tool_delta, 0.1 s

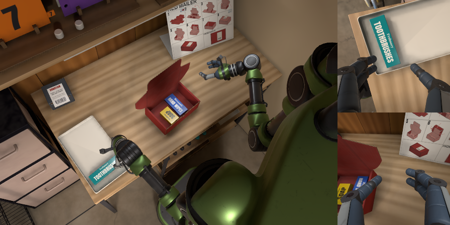R 273 1098 754, -58 64 50, 65 0 76, 52, tips 0 -35 146, 12 34 147, -12 35 147. L -149 1180 328, -26 96 -7, -31 -2 95, 73, tips 0 46 145, 12 -45 146, -12 -44 147. Base. Camera 2094, 7 90 42, 100 -8 0

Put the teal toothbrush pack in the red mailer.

R500500500500500500501t500500500i500500500m500500500 L544479534507496478499t500500500i500500500m500500500 B500500500
